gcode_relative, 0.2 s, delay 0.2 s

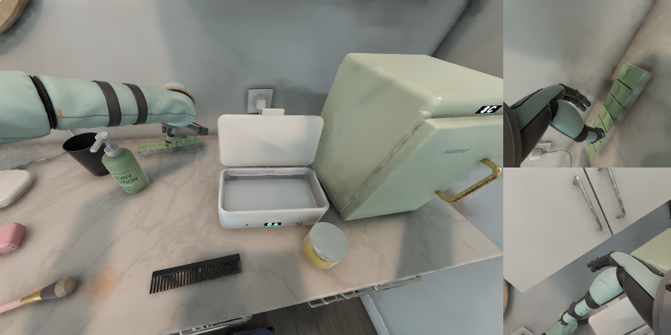R 473 -111 434, 56 78 -27, 80 -60 -6, 81, tips 13 -10 103, 18 89 104, 3 90 105. L 728 150 53, 3 44 -90, -99 -13 -10, 45, tips 13 -12 105, 18 -69 105, 4 -70 105. Camera 249 -18 389, 67 -16 -72, -18 -98 6

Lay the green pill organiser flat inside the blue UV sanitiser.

T2 G91 G1 X-0.2 Y0.8 Z-10.0 A0.0 B0.0 C0.0 S52.6
